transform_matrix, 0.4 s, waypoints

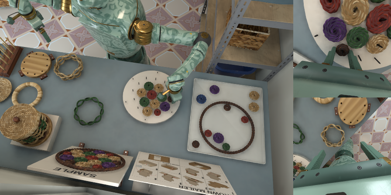R 397 -210 281, 1 0 -100, -33 -94 0, 110. L 314 514 34, 0 0 -100, -67 -74 0, 38. Base. Camera 798 621 1140, -35 -20 -92, -46 89 -1
right matrix: 0.945 -0.327 0.006 0.397 -0.327 -0.945 0.003 -0.210 0.005 -0.004 -1.000 0.281; gripper: 0.110
left matrix: 0.738 -0.674 0.002 0.314 -0.674 -0.738 0.002 0.514 0.000 -0.003 -1.000 0.034; gripper: 0.038
base: 0.000 0.000 0.000

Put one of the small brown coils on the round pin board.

right matrix: 0.945 -0.327 0.006 0.397 -0.327 -0.945 0.003 -0.210 0.004 -0.004 -1.000 0.281
left matrix: 0.738 -0.674 0.002 0.314 -0.674 -0.738 0.002 0.513 0.000 -0.003 -1.000 0.034; gripper: 0.053
